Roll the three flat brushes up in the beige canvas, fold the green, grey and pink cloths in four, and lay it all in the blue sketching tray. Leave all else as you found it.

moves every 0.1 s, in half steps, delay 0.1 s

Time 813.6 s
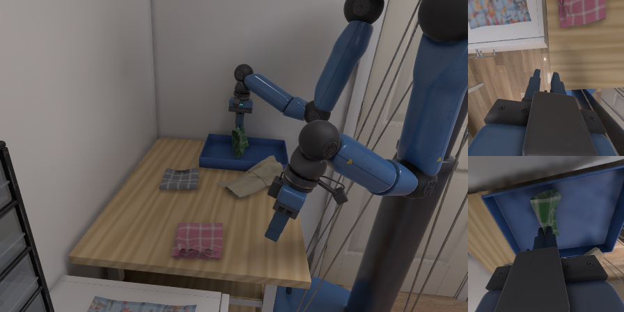C527 R514619555499600500600501492004e582584520 L529610382474597501534508594025e613585408

R480512501500500494500
R478514502500500492500
R478514502499500490500
R478516502499500490500
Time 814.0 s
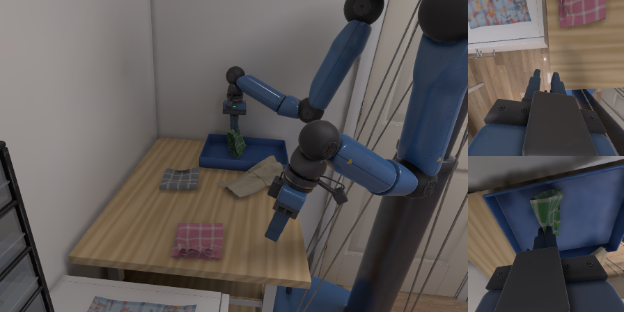C527 R509621556505600500600495492004e576582522 L529610382474597501534508594025e613585408

R478518502499500490500
R478520504499500490500
R478520504499500490500
R480520501499500488500
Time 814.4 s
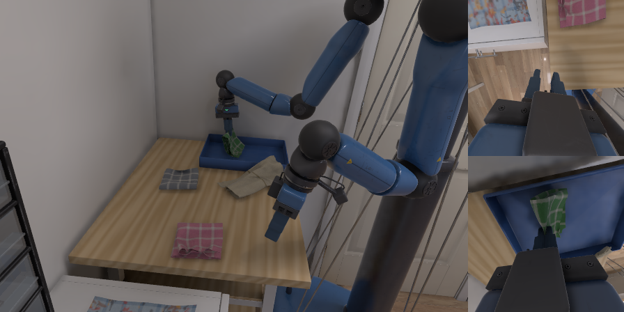C527 R504626556513599499599487492004e569579525 L529610382474597501534508594025e613585408

R480520501499500488500
R480522501499500488500
R480522501499500488500
R482520503499500490500
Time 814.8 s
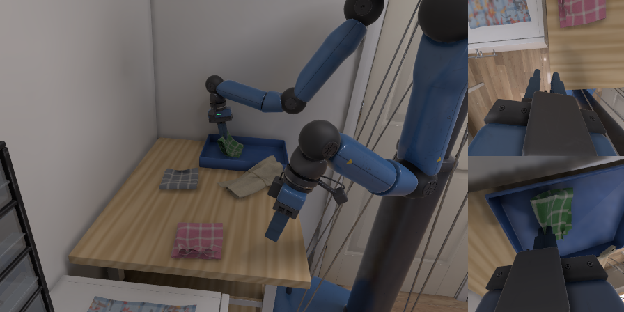C527 R499631556522597498597477492004e560575527 L529610382474597501534508594025e613585408

R484518502499500490500
R486518502499500490500
R486516502499500490500
R488514501498500492500
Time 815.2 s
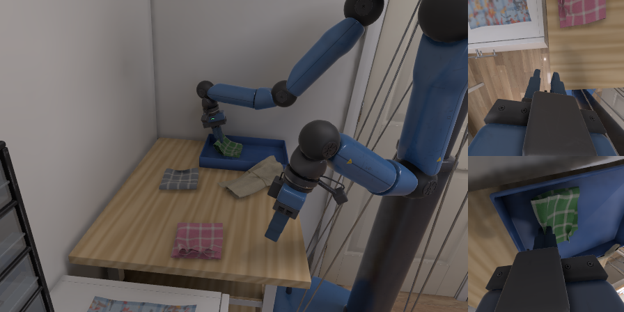C527 R496635557531595498595469493004e552570530 L529610382474597501534508594025e613585408

R490512501498500492500
R492510500500500494500
R494506500501500496500
hold
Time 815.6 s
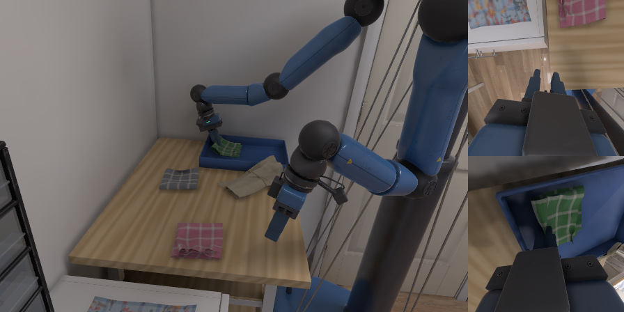C527 R493638557537593497593463493004e544564532 L529610382474597501534508594025e613585408

hold
hold
R500504500
R498510501
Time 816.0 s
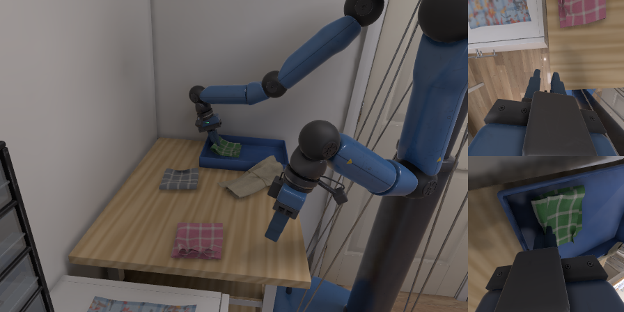C527 R493639557537593497592463493004e543563532 L529610382474597501534508594025e613585408

R496512501
R496510501
hold
hold
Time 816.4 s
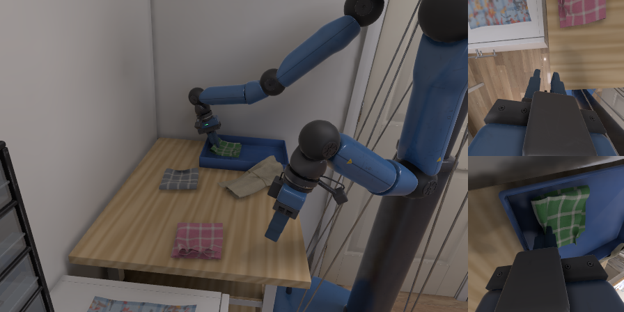C527 R492641557537593497592462493004e541561533 L529610382474597501534508594025e613585408

R500500500
hold
hold
R500500500500500500510
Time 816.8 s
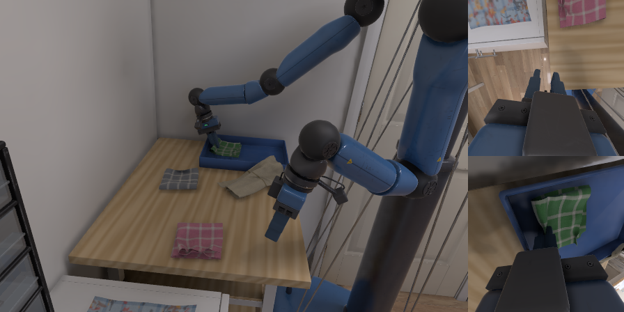C527 R492641557537593497592463493004e541561533 L529610382474597501534508594025e613585408

R500500500500500500504
R500498500500500500508
hold
R502498499500500500503
R502498499
